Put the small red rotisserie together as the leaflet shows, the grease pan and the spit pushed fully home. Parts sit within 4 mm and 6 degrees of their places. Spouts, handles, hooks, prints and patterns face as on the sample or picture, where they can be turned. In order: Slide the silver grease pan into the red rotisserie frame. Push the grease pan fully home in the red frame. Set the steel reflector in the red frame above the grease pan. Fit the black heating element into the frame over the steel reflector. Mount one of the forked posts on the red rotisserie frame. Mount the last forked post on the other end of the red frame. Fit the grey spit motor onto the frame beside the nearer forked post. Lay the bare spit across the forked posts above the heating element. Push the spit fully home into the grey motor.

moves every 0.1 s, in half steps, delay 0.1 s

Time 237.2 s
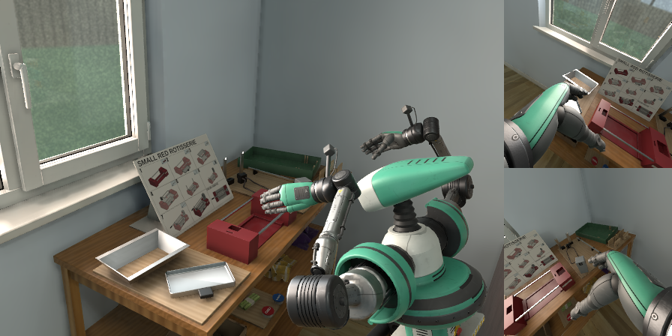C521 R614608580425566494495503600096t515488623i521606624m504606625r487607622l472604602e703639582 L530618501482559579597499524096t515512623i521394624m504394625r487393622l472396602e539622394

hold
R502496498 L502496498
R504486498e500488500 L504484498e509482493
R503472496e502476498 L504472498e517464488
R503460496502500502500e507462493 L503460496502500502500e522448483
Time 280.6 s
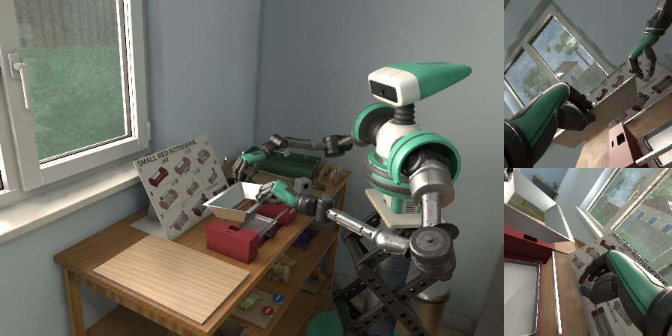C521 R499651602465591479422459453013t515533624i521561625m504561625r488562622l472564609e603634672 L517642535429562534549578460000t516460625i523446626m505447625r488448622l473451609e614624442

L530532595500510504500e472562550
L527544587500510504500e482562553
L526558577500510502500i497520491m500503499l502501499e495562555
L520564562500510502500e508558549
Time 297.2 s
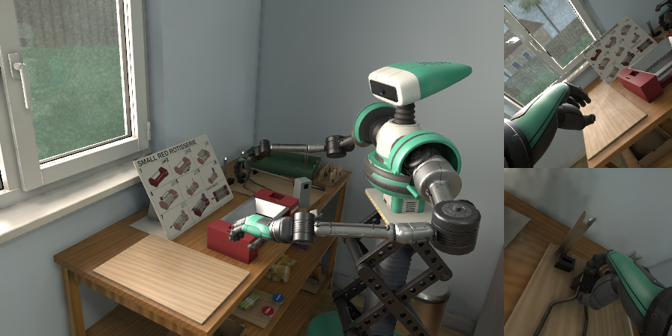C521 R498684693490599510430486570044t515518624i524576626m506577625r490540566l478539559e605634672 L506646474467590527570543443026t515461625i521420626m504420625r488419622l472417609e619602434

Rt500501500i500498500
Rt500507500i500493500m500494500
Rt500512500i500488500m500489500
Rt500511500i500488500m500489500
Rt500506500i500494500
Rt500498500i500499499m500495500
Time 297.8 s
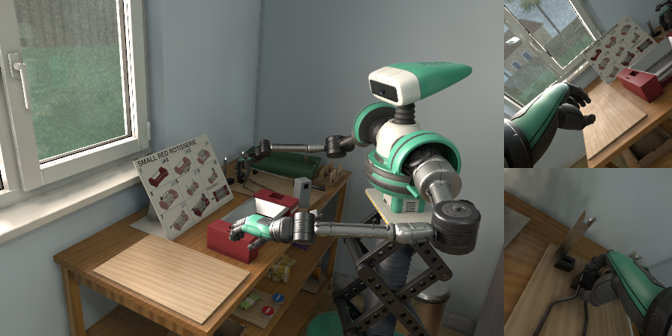C521 R498684693490599510430486570024t515527625i524565626m506566625r490540566l478539559e605634672 L506646474467590527570543443026t515461625i521420626m504420625r488419622l472417609e619602434

Rt501507498i499494498m500498499
Rt502518495i498489497m500494497r500500497l501500498
Rt503528491i498486496m500490496
R500484500t503527491m500490496r500500497l501500497
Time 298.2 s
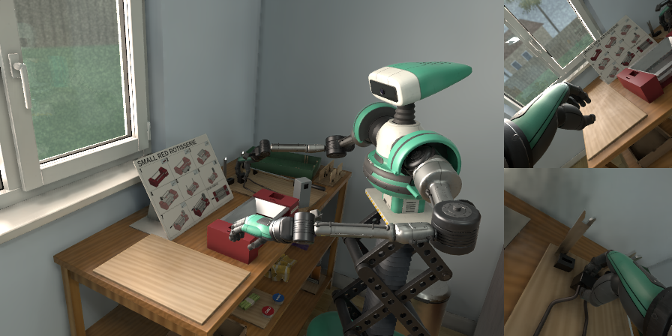C521 R498684693490599510430486570021t515528624i524564626m506564625r490540564l479539558e605634672 L506646474467590527570543443026t515461625i521420626m504420625r488419622l472417609e619602434

R500462500t502525491i498486495r500500497
R500432500t502523492i498486496r500500497l501500498
R500408500t502521493i498488497m499491497r500500497l500500498
R498394500t502520494m499492497r500500497l500500498e495464521
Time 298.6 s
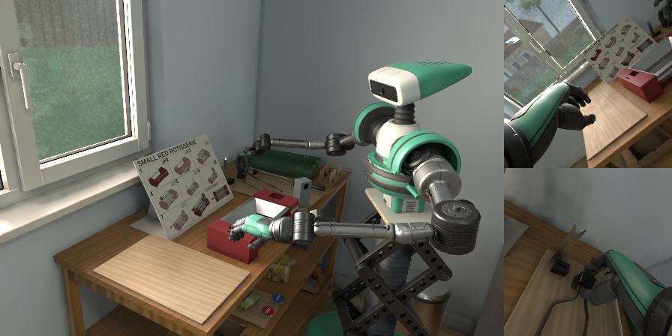C521 R498671693490599510430486570021t515528624i524563626m507564625r490540560l479539555e606631675 L506646474467590527570543443026t515461625i521420626m504420625r488419622l472417609e619602434

R500396498500500500500t502519494i498489497m499493497l500500498
R500426498t502517495i499490497m500494498r500501498l500501498
R500466500t502516495i499491497l500501498
Rr499501498
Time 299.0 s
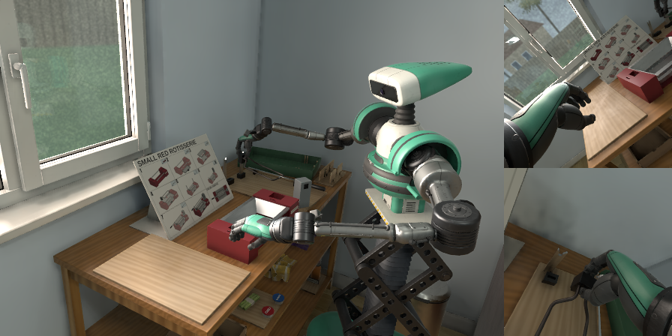C521 R498656692490599510430486570021t514528624i524563626m506564625r491541558l479540553e605626677 L506646474467590527570543443026t515461625i521420626m504420625r488419622l472417609e619602434

Rt502515496m499495498r499501499l500501499
Ri499492498
Rt503517495r500502499l500501499
R501490490500496500500
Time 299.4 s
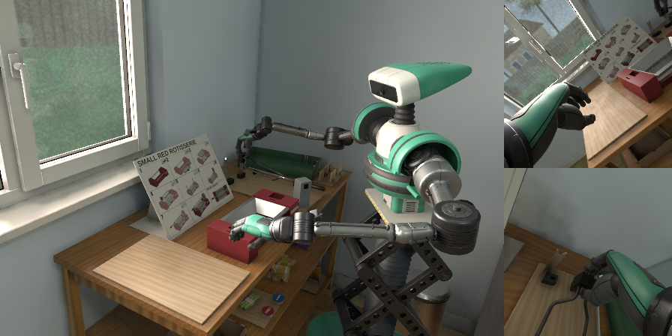C521 R498656693490599510430486570021t515527624i524563626m506564625r490542556l478541551e604626677 L506646474467590527570543443026t515461625i521420626m504420625r488419622l472417609e619602434

R499466462500482500500
R500446432498470498500
R501448409498466498500
R499462397498464498500
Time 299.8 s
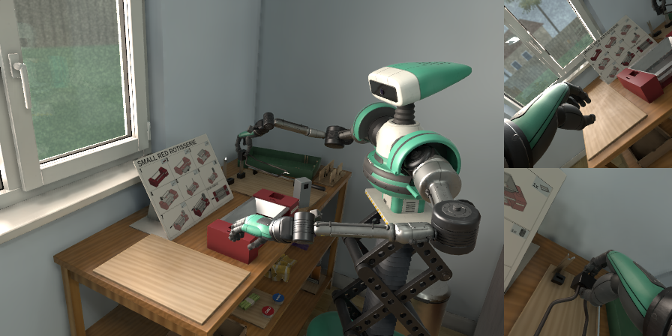C521 R497648680489599508419486557021t515527624i524563626m506564625r490543556l478542551e605624678 L506646474467590527570543443026t515461625i521420626m504420625r488419622l472417609e619602434

R499476393498464498500
R497482394498464500500
R497484394498464500500
R499486391498464498500e478506485
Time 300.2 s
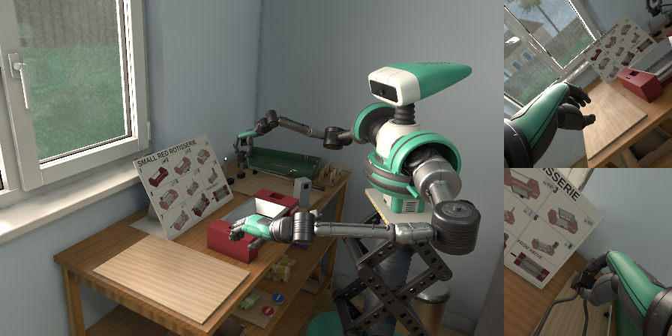C521 R497644660487599505408486537021t515527624i524563626m506564625r490543556l478542551e603626677 L506646474467590527570543443026t515461625i521420626m504420625r488419622l472417609e619602434

R499490391498464498500
R499492391498464498500
R499494391498464498500
R499496393498464498500
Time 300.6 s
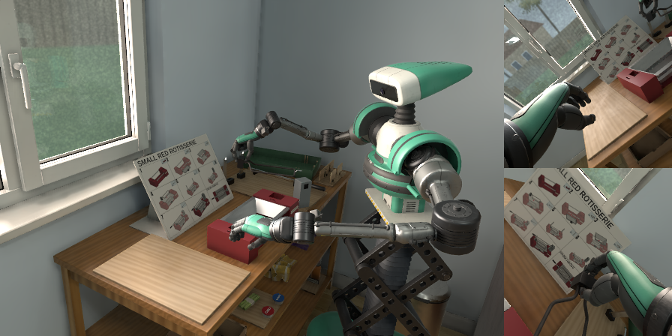C521 R496642634488599501401488508021t515527624i524563626m506564625r490543556l478542551e596628671 L506646474467590527570543443026t515461625i521420626m504420625r488419622l472417609e619602434

R499498393500464498500
R499498393500464500500
R499500391498464500500
R497502392498464498500
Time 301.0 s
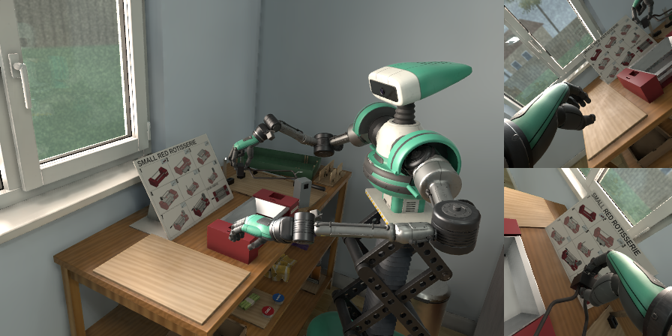C521 R496642614489599498402488485021t515527624i524563626m506564625r490543556l478542551e590631665 L506646474467590527570543443026t515461625i521420626m504420625r488419622l472417609e619602434

R497502392498464498500
R499504391498464498500
R499508393500464500500
R499510393500464500500
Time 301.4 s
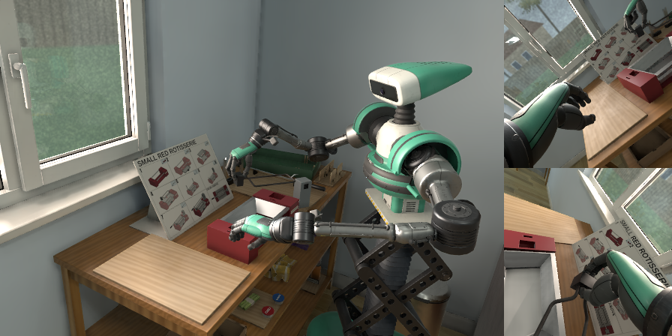C521 R495644588491599494411490456021t515527624i524563626m506564625r490543556l478542551e580633652 L506646474467590527570543443026t515461625i521420626m504420625r488419622l472417609e619601434

R499512393500466498500
R499516393498466498500
R499520395500464500500t502517495i498491497
R499524397500464500500
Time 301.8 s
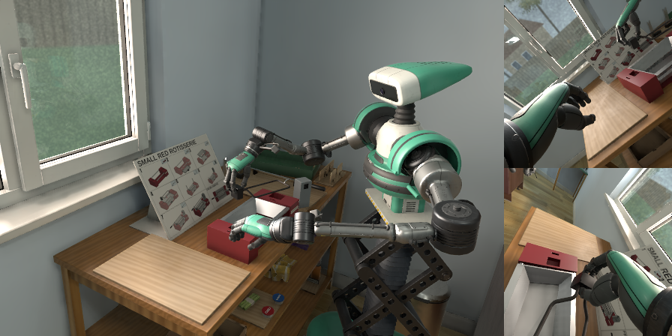C521 R495647568494600493423490437021t515527624i524563626m506564625r490543556l478542551e574633642 L506646474467590527570543443026t515461625i521420626m504420625r488419622l472417609e619601434

R500532401500466500500
R499542411498468500500t502518495
R498548434498472500500i499490497
R499544460500480498500
